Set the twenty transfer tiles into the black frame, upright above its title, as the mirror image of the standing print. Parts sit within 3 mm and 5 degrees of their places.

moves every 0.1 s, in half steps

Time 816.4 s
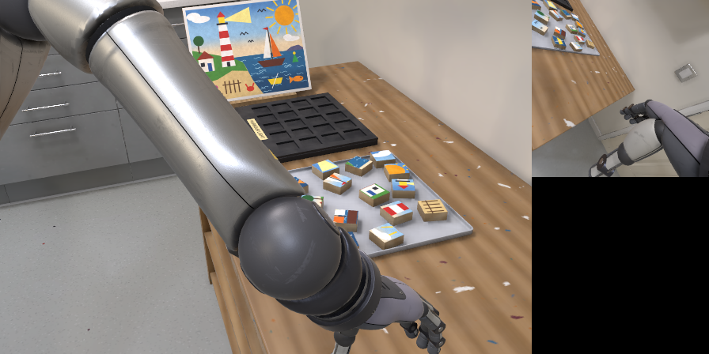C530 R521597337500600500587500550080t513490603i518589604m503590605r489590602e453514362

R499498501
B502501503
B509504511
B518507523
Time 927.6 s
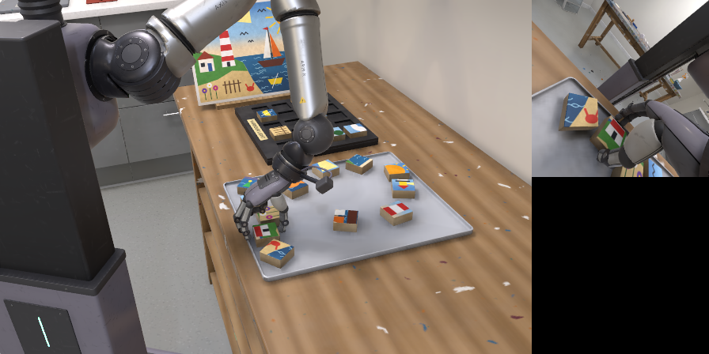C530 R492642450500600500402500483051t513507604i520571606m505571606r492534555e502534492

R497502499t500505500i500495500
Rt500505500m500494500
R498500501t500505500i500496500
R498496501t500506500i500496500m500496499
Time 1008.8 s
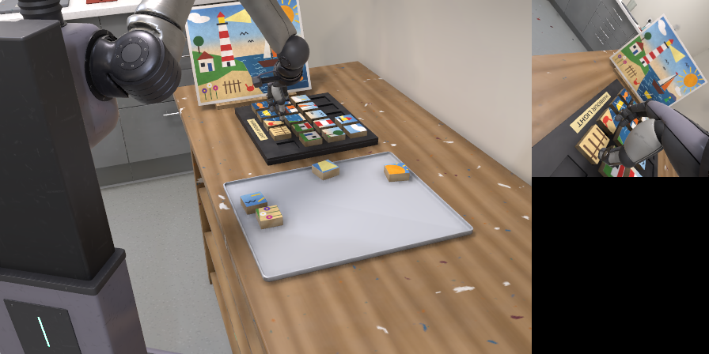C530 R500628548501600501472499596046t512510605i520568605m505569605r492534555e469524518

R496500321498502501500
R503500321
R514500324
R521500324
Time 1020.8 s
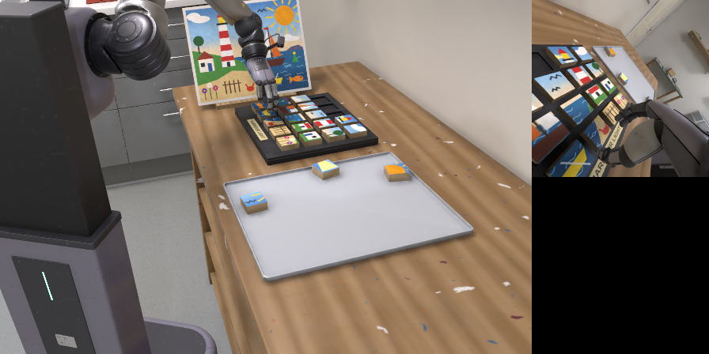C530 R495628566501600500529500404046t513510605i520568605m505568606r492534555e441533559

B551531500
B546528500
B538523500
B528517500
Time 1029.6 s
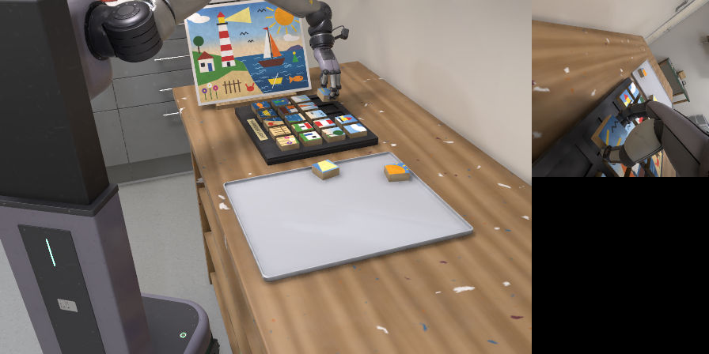C530 R535632590488599506528509405039t512513604i520565605m506565605r491537546e473552577

hold
R496498498t501516497
Rt501517497i500492499m500492498
R498496497t501518497i500491499
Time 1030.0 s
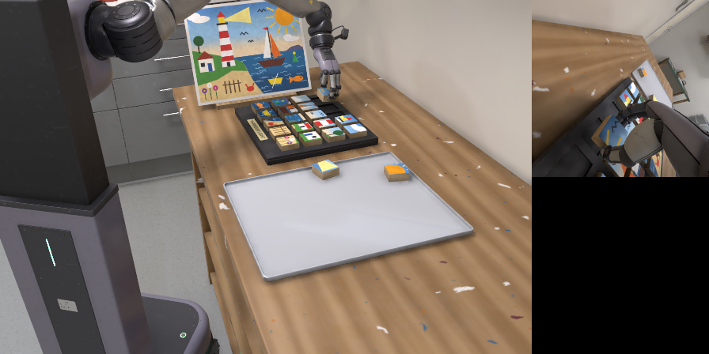C530 R535632590488599506528509405039t512513604i520565605m505565605r491537546e473552577

R498496497
Rt501517497
Ri499492499
R497498499t501515498
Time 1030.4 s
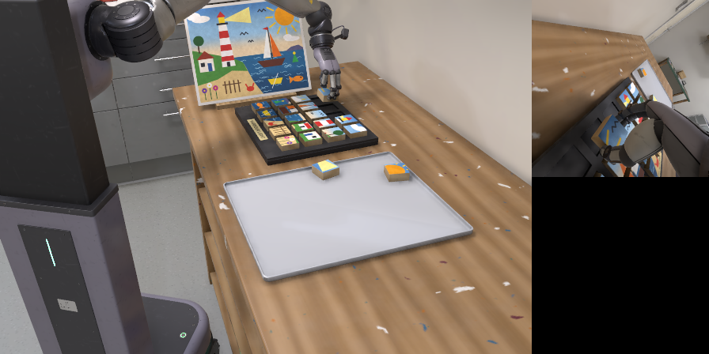C530 R535632590488599506528509405039t512513604i520565605m505565605r491537546e473552577

R497500499t501514498i499493499m500493499
R497516499
R498530501
R498536501t501514498i499494499
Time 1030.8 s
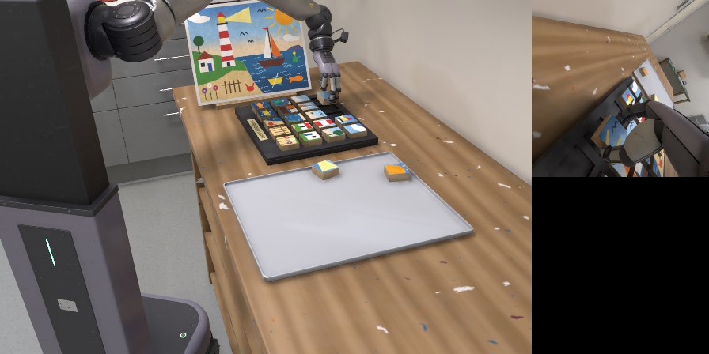C530 R535635590488599506528509405039t512513604i520565605m506565606r491537546e473553577

R498532501t501513498m499494498
R499520498
R501510497
R504504495499500498500t501515498i500493499m500493499
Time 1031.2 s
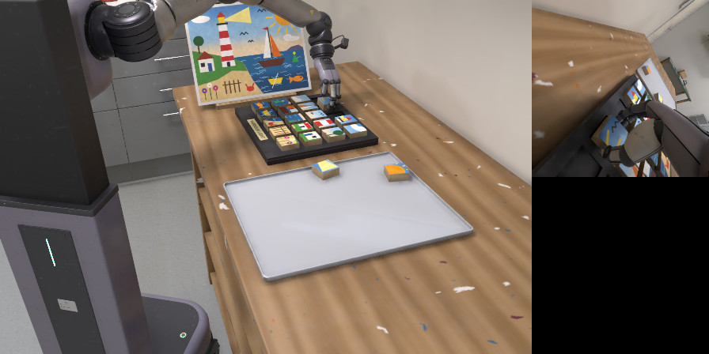C530 R535638590488599506528509405039t512513604i520565605m505565605r491537546e474557578

R504502495497500495500t502516497i500492499m500493498
R499504498493502485500t502517497m500492498
R494508502489502476500t501516497
R491506501489500479500i499493499m500493499
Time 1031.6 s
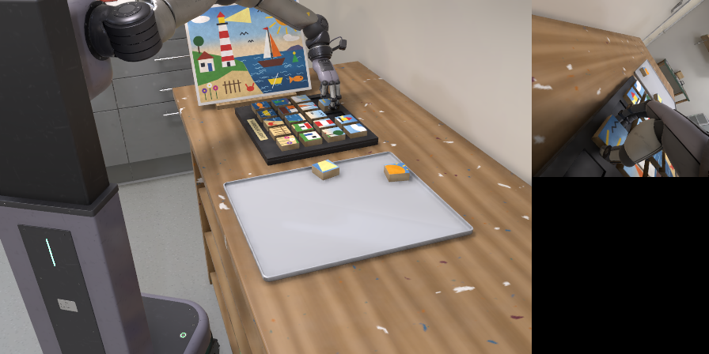C530 R535640590496600502528503404039t513513604i520565605m505565605r491537546e472558579

hold
R497500499497500495500
Rt501515498
Rt501514498m500494498
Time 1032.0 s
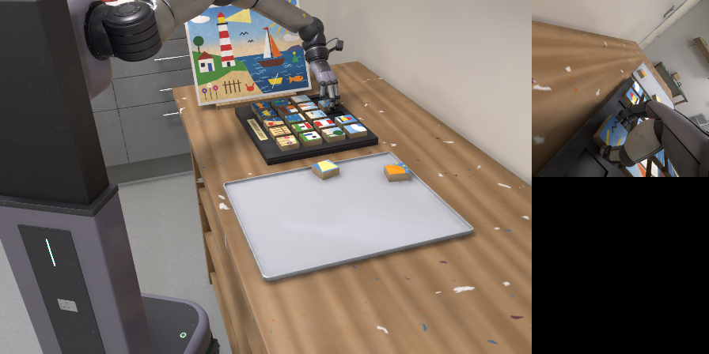C530 R535640590500600500528500404039t513513604i520565605m505565606r491537546e470559581

Ri500494499
Rt500507499i500497499m500497499
R496498501t500501500i499500500m500500501
R496496501t500499500i500502500m500501500
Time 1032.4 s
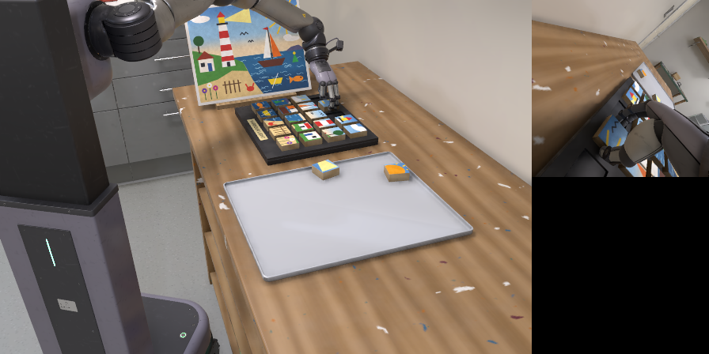C530 R535640590500600500528500404041t512512604i520565605m505565605r491537546e470559581

R494492502t500498500i500503500m500503500
R496482501t500496500i500504500m500504500
R497466499t500495500i500504500m500505500r500499502
R496454491500504500500t500497500r500498505
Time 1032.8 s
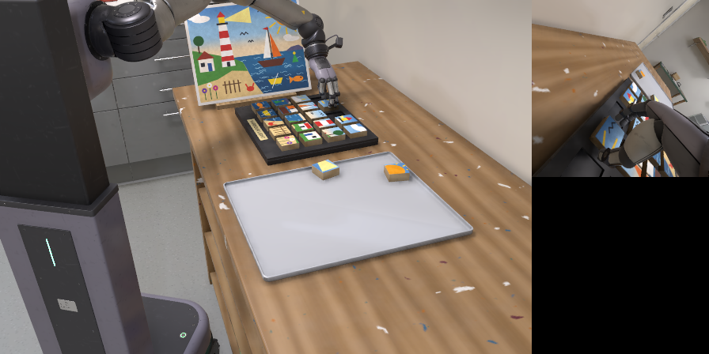C530 R535637590500600500528500404050t512508605i520570605m506571606r491536547e469557581

R494448476500510500500r500498506
R491452446500524500500r501498505
R489460409500542500500r501499504
R485472378500558500500r500500503
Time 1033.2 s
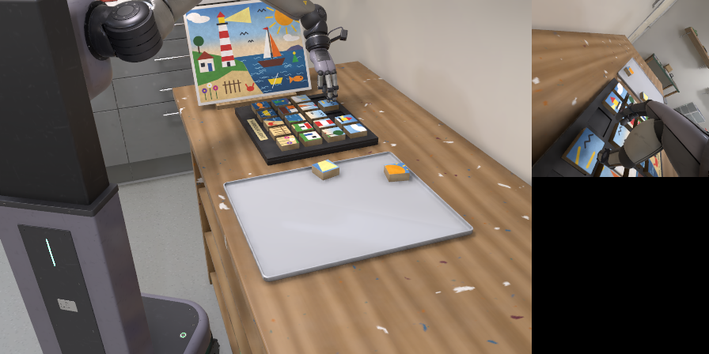C530 R534630581500600500514500401051t512507605i520571605m506572606r492533554e469549580

R483482356500568500500m500499500
R479490347500572500500
R477494341500574500500
R477496341500574500500e546474439
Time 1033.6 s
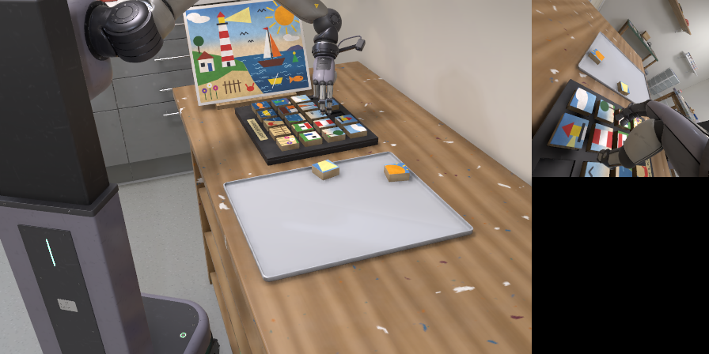C530 R531628560500600500479500402051t512507604i520571605m506571606r491534555e473543573

R479498339500574500500e551480431
R479500339500574500500e555490426
R479502339498574501500e554498422
R477508343498574501500
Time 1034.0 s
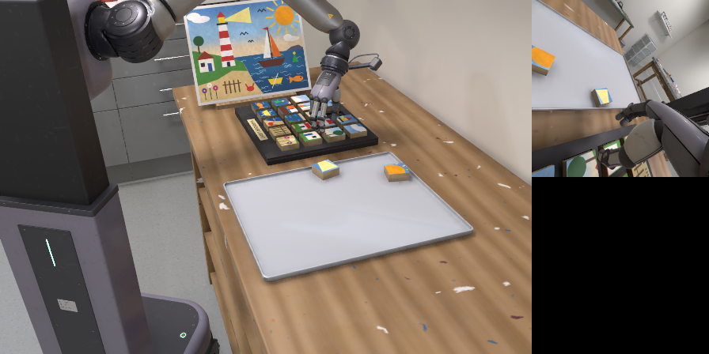C530 R528629531500600500437500422051t512507604i520571605m506571606r491534555e481540562

R478512349500572500500
R480520370500562500500
R485526400500546500500
R490526437497530499500
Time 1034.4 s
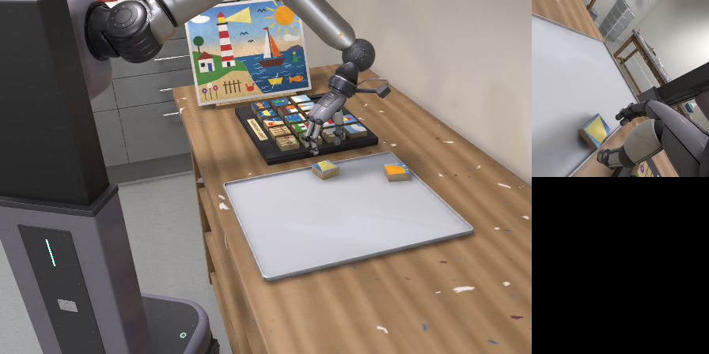C530 R525632510500600501415500447051t512507604i520571605m506571606r491534555e489543549

R494516468
hold
hold
R497498499500500500500
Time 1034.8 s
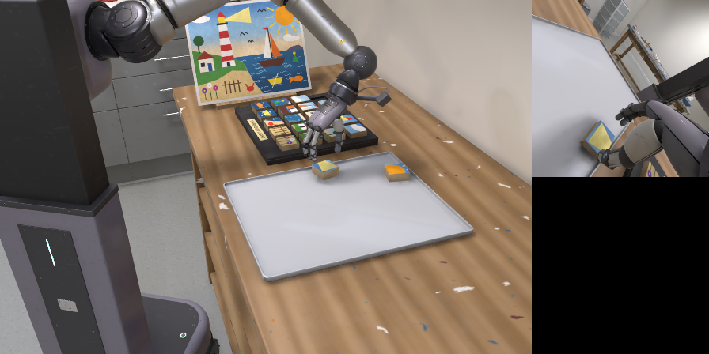C530 R525634508500600500413500451051t512507604i520571605m506571606r491534555e491545547

hold
R500502500
R500516500
R500532500500502500500
